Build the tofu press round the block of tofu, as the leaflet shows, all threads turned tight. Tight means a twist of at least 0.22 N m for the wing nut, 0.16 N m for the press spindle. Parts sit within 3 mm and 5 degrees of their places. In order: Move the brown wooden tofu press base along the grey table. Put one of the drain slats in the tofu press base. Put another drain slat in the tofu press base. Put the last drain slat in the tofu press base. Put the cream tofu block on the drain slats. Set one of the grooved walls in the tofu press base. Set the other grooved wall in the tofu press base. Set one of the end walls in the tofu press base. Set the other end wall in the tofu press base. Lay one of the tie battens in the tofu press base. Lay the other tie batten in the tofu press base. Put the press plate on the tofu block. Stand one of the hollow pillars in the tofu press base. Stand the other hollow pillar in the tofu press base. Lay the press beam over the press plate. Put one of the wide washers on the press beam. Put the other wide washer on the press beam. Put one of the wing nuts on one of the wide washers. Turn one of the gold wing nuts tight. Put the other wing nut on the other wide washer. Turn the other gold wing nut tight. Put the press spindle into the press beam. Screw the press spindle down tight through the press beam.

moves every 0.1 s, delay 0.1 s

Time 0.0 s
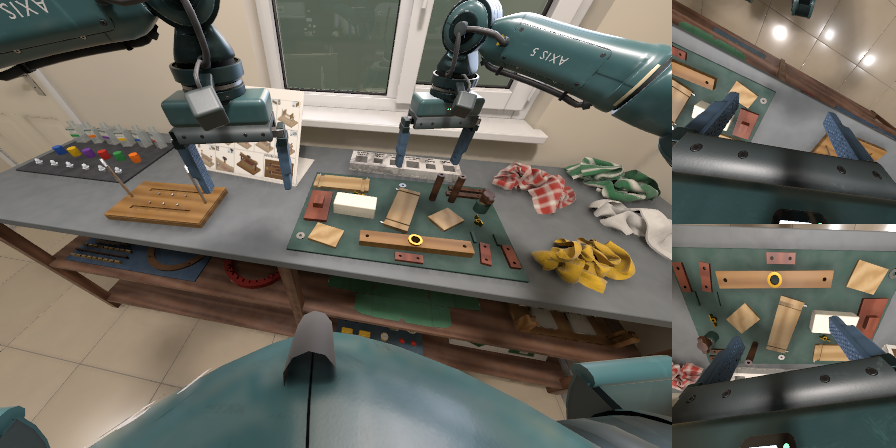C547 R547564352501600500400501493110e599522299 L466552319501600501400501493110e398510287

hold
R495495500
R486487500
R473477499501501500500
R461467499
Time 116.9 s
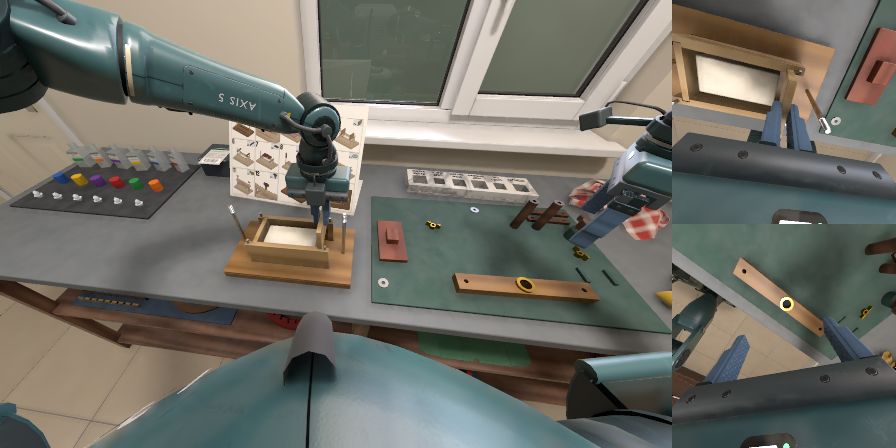C547 R600567310500600500571500570097e632536246 L493587333500600503599500488009e432503297

L500521500
L500523500501500500500
L500519501
L500514500
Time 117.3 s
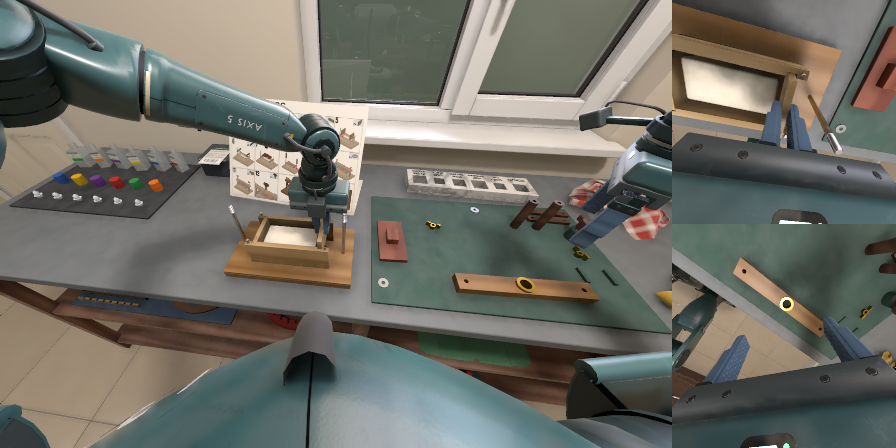C547 R600567310500600500571500570097e632536246 L493595333501600505599500488009e433507299

L500509500
L500506500
L500503500
hold
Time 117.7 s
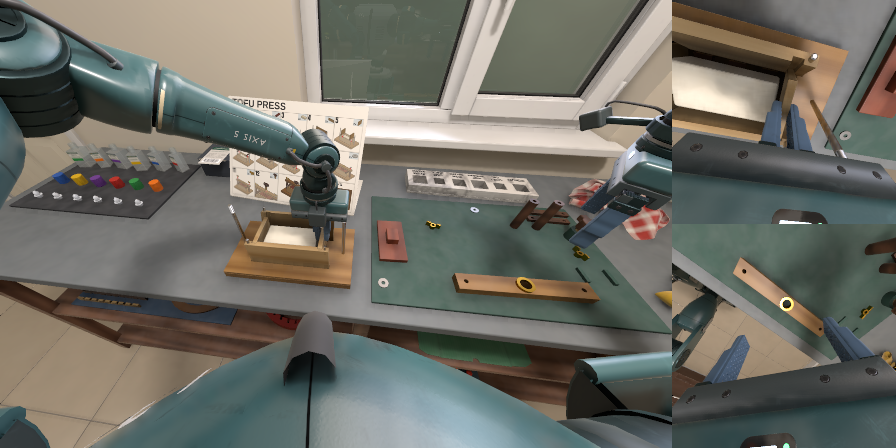C547 R600567310500600500571500570097e632536246 L493600333500600505599500488009e433509300

hold
L500501500500500500510
L500500501500500500509
hold
hold
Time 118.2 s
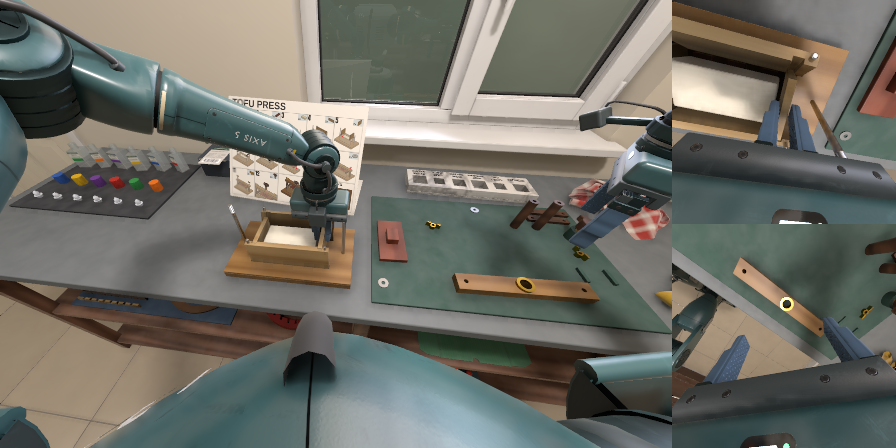C547 R600567310500600500571500570097e632536246 L493600334500600505599500488018e434509300

hold
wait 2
L500491499499500499500
L500481499498500499500
L498478502498500500500
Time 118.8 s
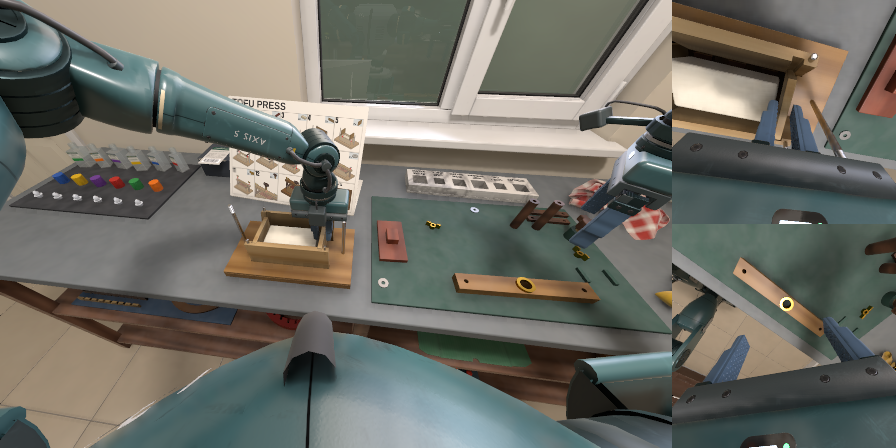C547 R600567310500600500571500570097e632536246 L493599333501600504599499488018e433509300

L495481508498500500540
L488488519498500500540
L481495529499500500540e496506502
L476500537500500500533
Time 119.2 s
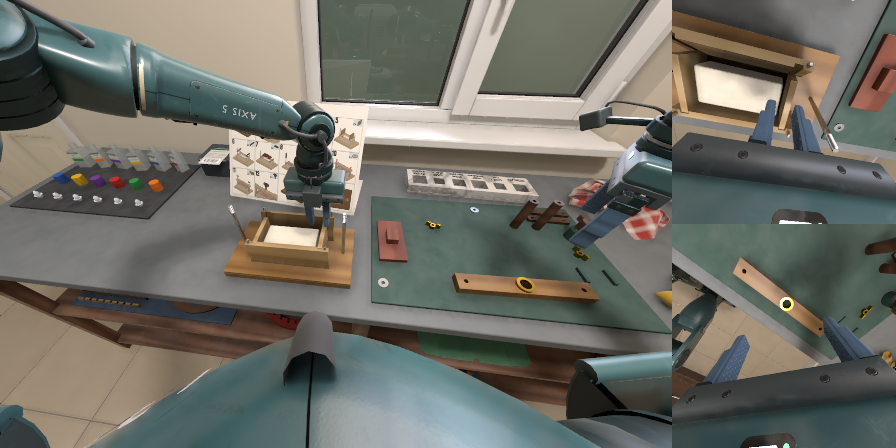C547 R600567310500600500571500570097e632536246 L489590339501600501599499488031e430508299

L475502541
L478505535
L483508527
L490513516
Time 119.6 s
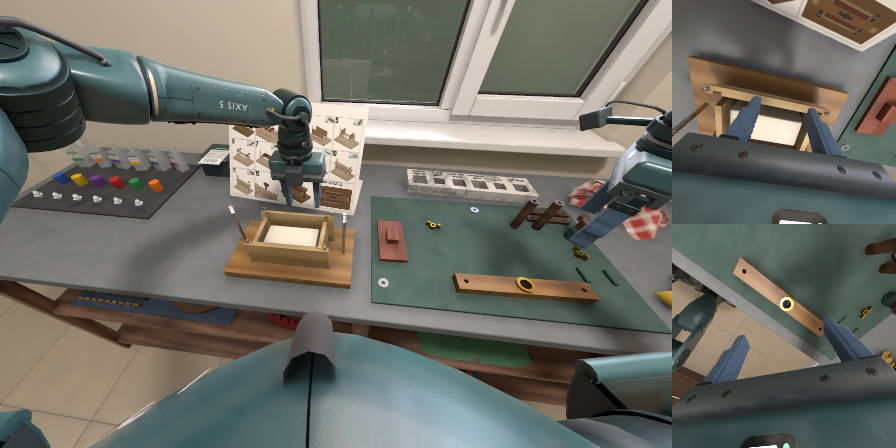C547 R600567310500600500571500570097e632536246 L480591354501600501599499488060e429514301

L496518507
L499520502
L500517500
L500510500500500500500
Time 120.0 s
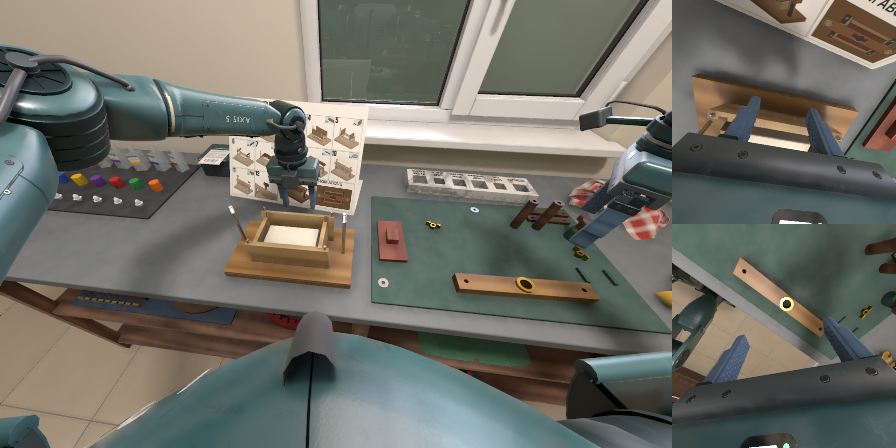C547 R600567310500600500571500570097e632536246 L477599359501600501599499488060e431521303

hold
hold
hold
L500500499
L500500497
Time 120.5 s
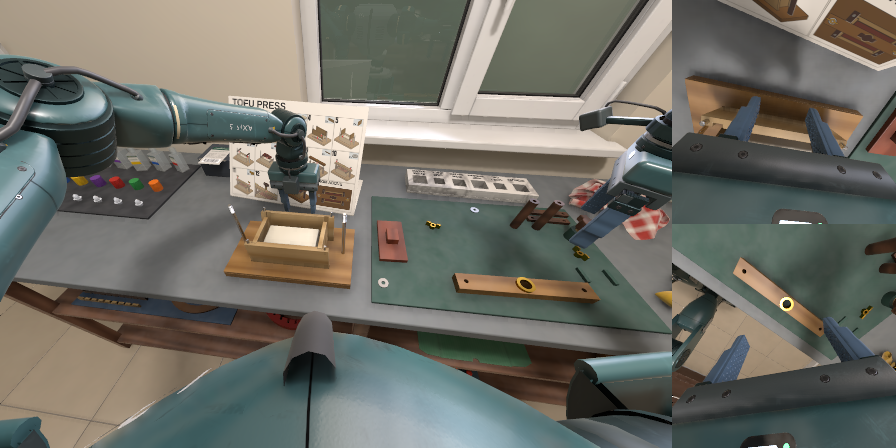C547 R600567310500600500571500570097e632536246 L477601359501600501599499488060e431521303

L500500495
L499500495
L499500495
L500500495
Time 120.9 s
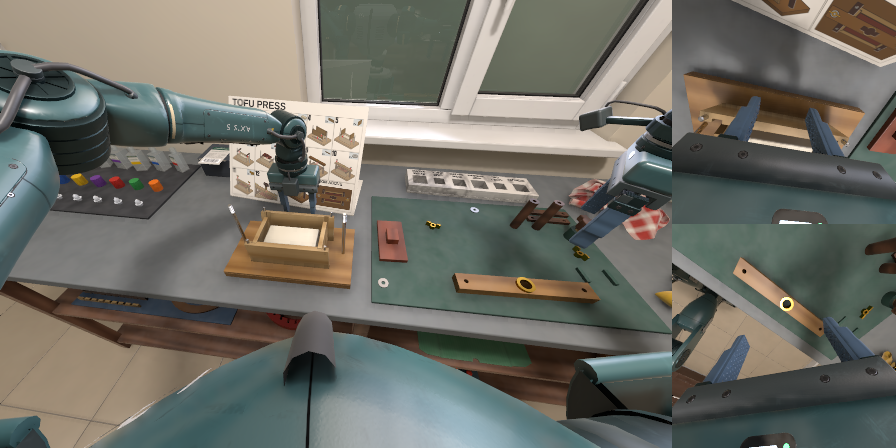C547 R600567310500600500571500570097e632536246 L477601357501600501599499488060e429520303

L500500494
L499499495
L499499495
L499500495
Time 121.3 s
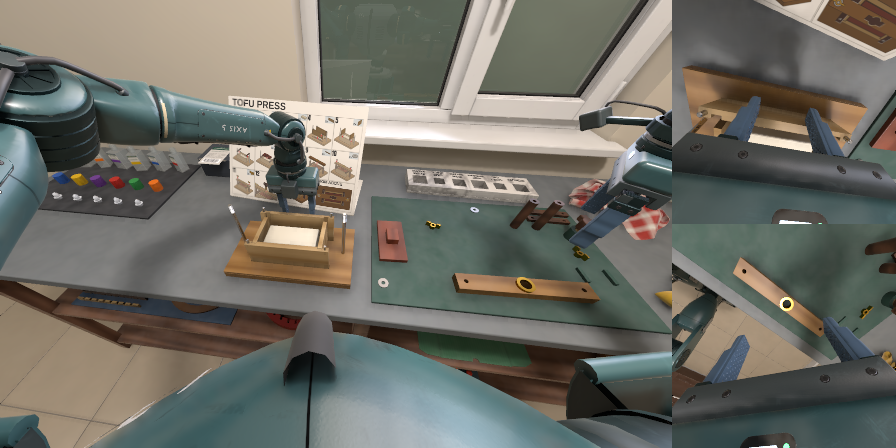C547 R600567310500600500571500570097e632536246 L476601354501600501599499488060e428519302

L500501494
L500500495
L499500495
L499500495
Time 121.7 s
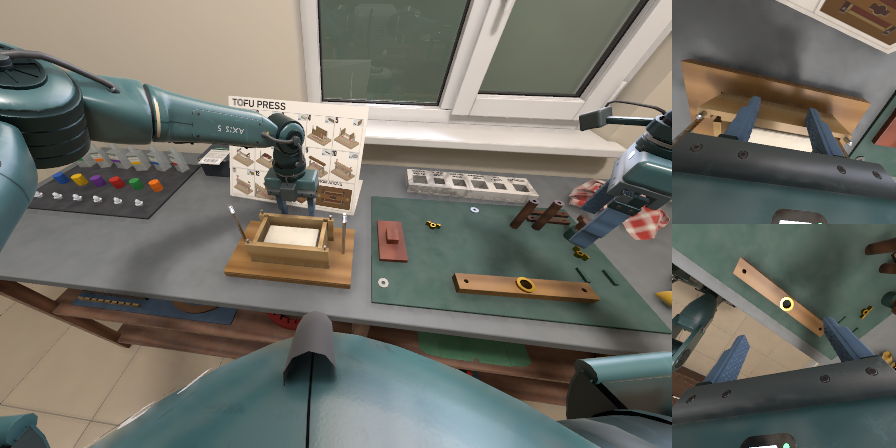C547 R600567310500600500571500570097e632536246 L476601352501600501599499488060e426517302

L499500496
hold
hold
hold
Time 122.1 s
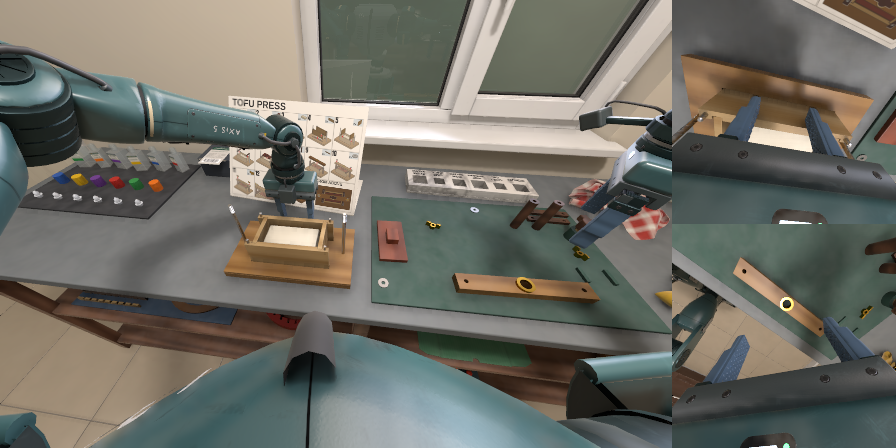C547 R600567310500600500571500570097e632536246 L476601351501600501599499488060e425517301

L501489501
L501477503
L500474505
L499478504
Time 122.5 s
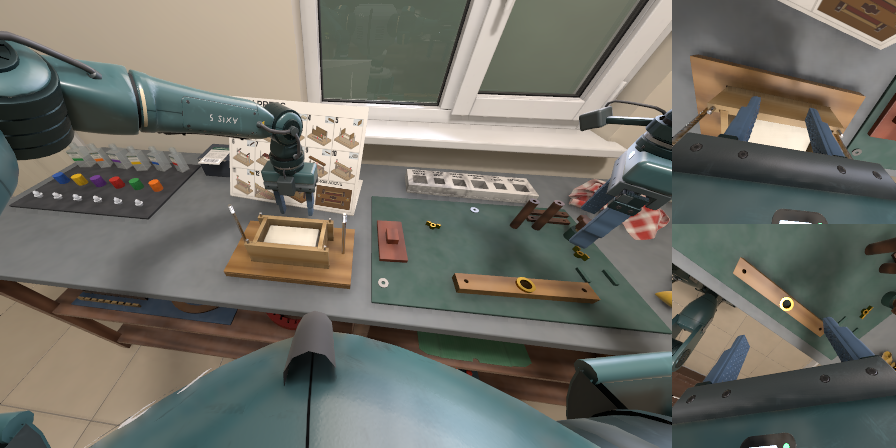C547 R600567310500600500571500570097e632536246 L476593352501600501599499488060e425514300

L500487502
hold
hold
hold
R510502497 L491495495500498500500
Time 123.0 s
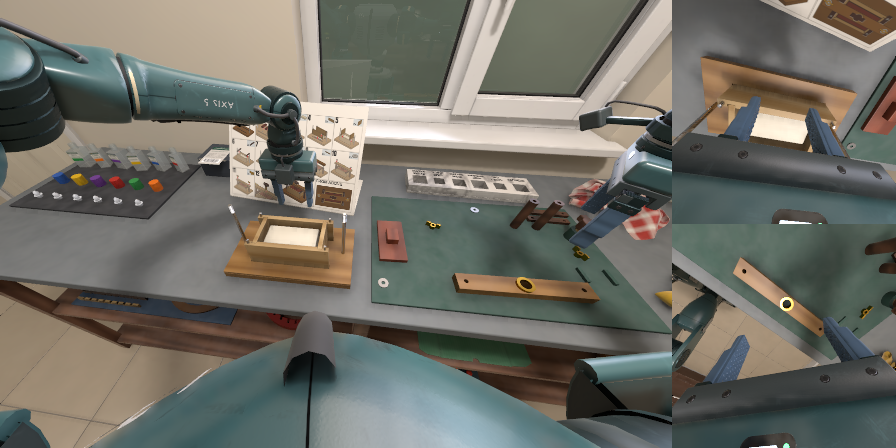C547 R600567310500600500571500570097e632536246 L476590352501600501599499488060e425512300

R521505495500499500460 L482488488500496500500e482484489
R534508491500498500460 L470478480500494500500
R546511488500497500460 L461473474499492500500
R553513486500497500460 L454473469499490500500
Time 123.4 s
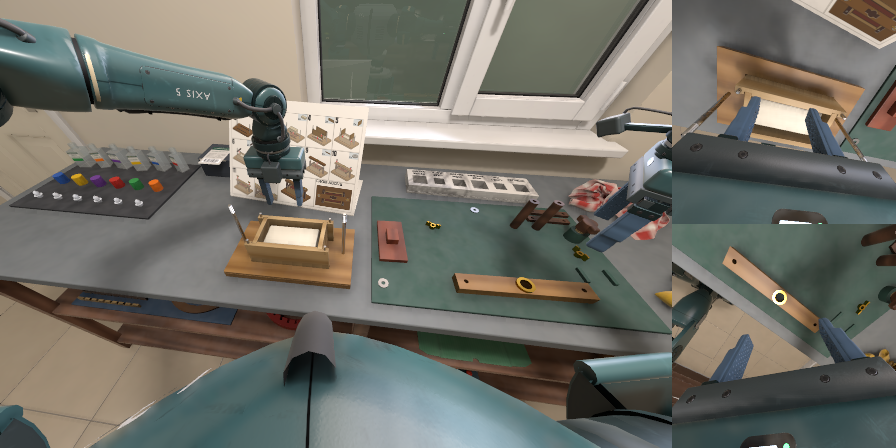C547 R609569308500600500570500572082e633538240 L468585347501600501600499493060e418507295

R556515485500497500460 L451477466499490500500e450490464
R557518485500497499460 L448484465499490500500e448500461
R556519486501497499500 L446491464499489500500e447511458
R556522486500497499500 L444494463499488500500e447520454
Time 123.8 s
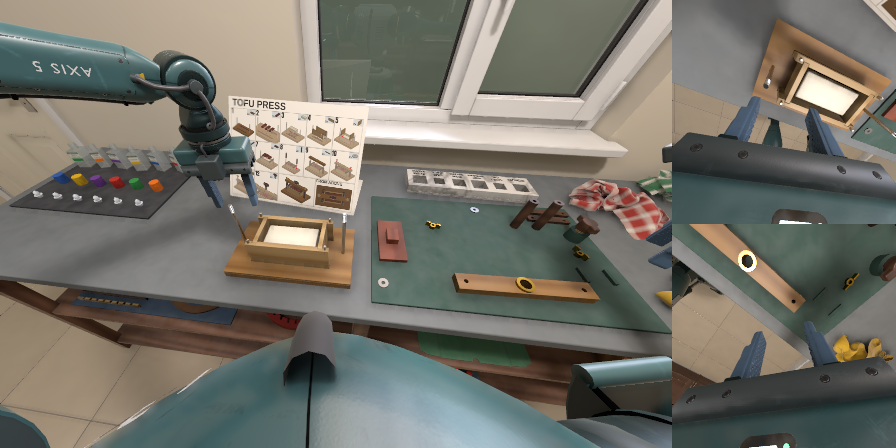C547 R633576301499600500566501575046e633541229 L447574334501600501600499508060e396501280

R555523486500497499500 L444494463499488501500e452525451
R554525487500497499500 L445494463499489501500e460526449
R553526487500497499500 L444494463499489501500e465533447
R548525488501497499500 L444495463499489501500
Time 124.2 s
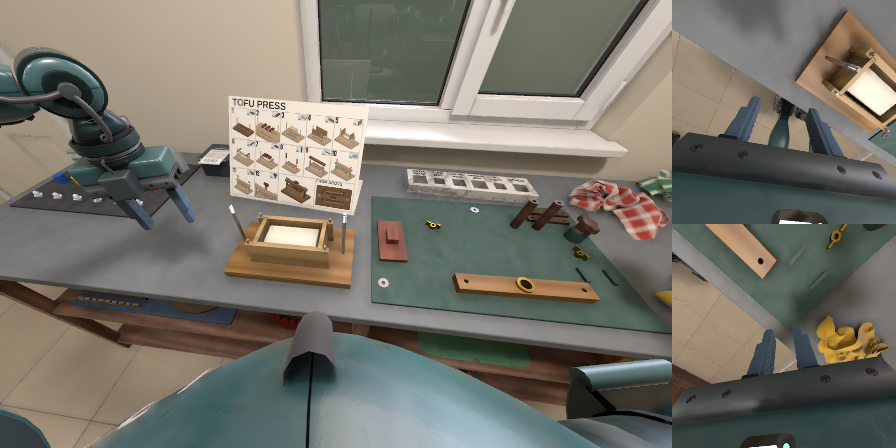C547 R658586295500600500563501578024e632541225 L422571317501600501597499526060e374512258

R543523490 L444495463499488500500
R533517493500498499500 L447494465499489500500
R521511496 L452495469499491501500
R510506500 L463497476499493501500
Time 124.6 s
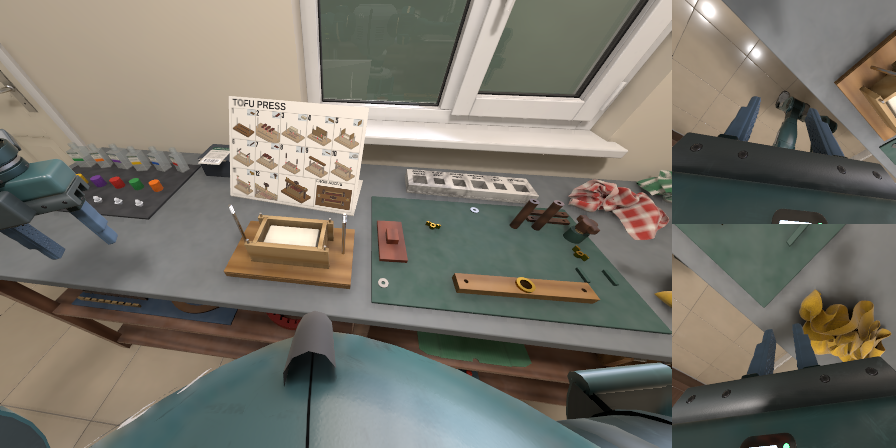C547 R678596289500600500560500580024e633540229 L395568300501600501590498543060e364533231

L476498484498495501500
R500500501 L488498493499497501500
hold
L499500500
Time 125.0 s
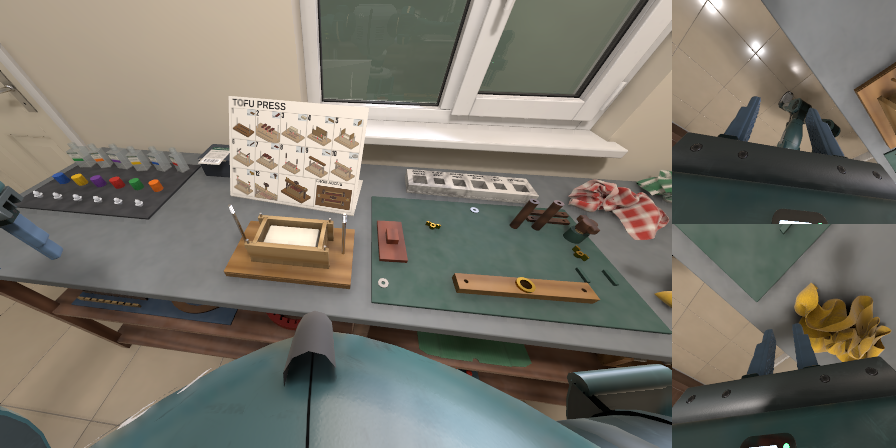C547 R679597289500600500560500580024e633540230 L386568294500600501587499549060e364537226

hold
hold
hold
B499499504
B497495514
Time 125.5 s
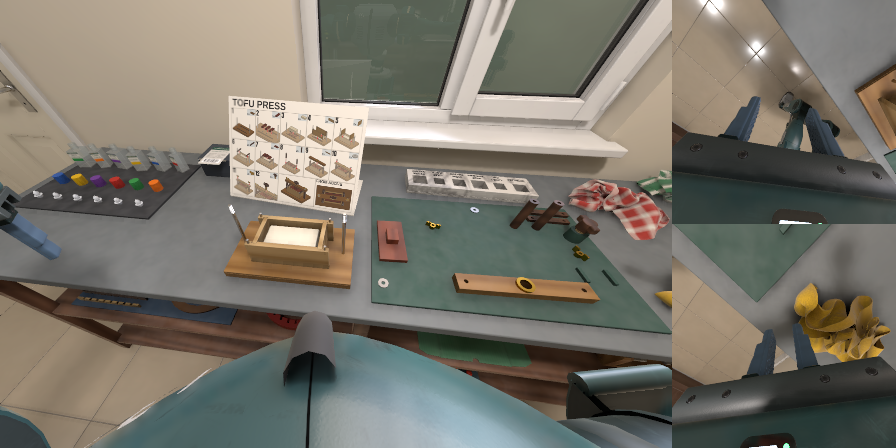C547 R679597289501600500560500580024e633540230 L386568294500600500587500549060e364537227

B495488528
B492482542
B490478554
B488474563
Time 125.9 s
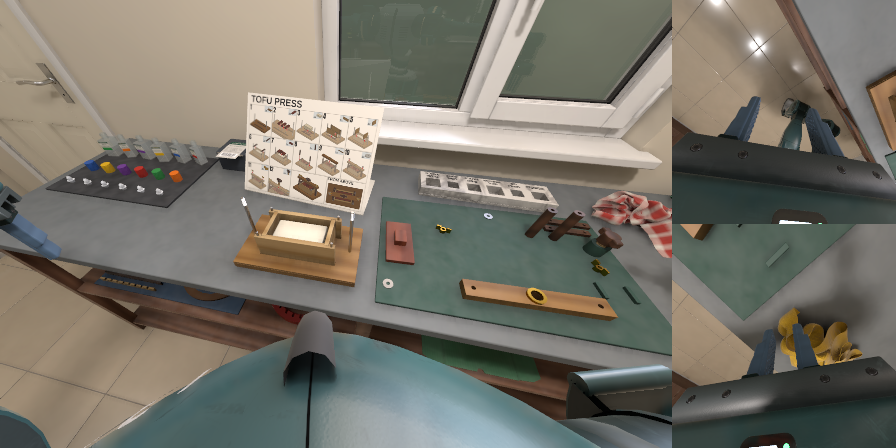C547 R679597289501600500560500580024e632540227 L386568294500600500587500549060e362537230

B488472568
B488471571
B488472570
B488474566
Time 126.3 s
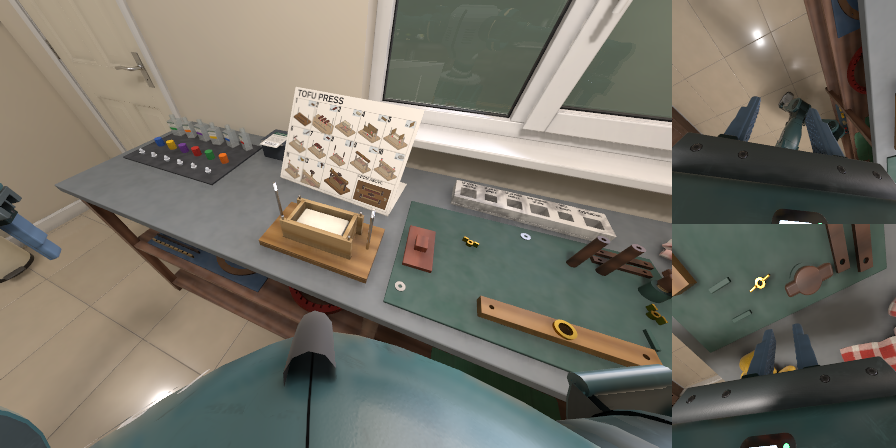C547 R679597289500600500560500580024e631540227 L386568294500600500587500549060e362537231

B489477557
B491481547
B494486533
B497492520
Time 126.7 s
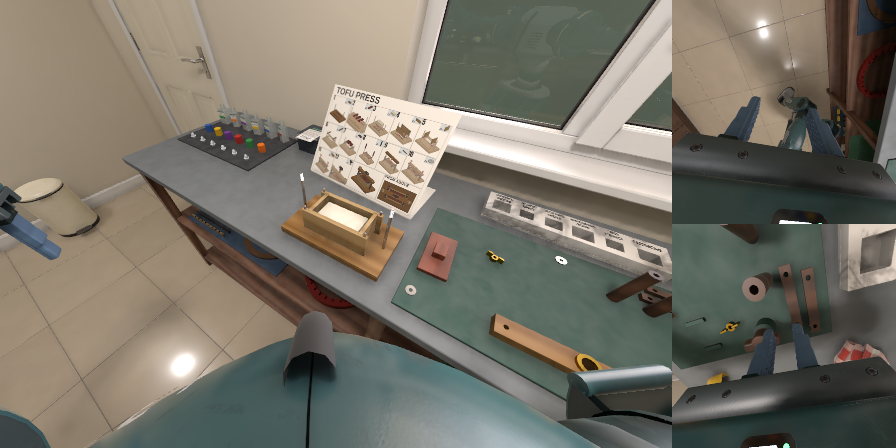C547 R679597289500600500560500580024e633540230 L386567294500600501587500549060e363537226

hold
hold
hold
hold
